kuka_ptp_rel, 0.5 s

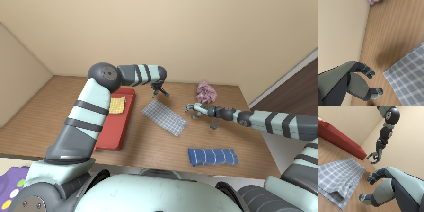R joints 112 55 28 109 -16 -13 -86, 475 -153 78, 7 44 -90, 58 71 40, 34, tips 13 16 105, 20 62 105, 5 63 105, -8 34 56. L joints 109 -1 48 68 56 -4 -42, 600 78 85, -14 37 -92, -93 26 25, 34, tips 13 -16 105, 20 -63 105, 5 -63 105, -8 -34 56. Torso joints 716. Base. Head 5 55. Camera 127 5 638, 57 5 -82, 9 -100 0

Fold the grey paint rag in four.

R: PTP_REL {A1 1.82, A2 -8.73, A3 2.16, A4 -2.07, A5 5.68, A6 1.81, A7 5.41}
R: GRIP(34.4)
L: PTP_REL {A1 2.76, A2 6.52, A3 5.33, A4 18.70, A5 7.36, A6 11.71, A7 27.23}
L: GRIP(34.3)
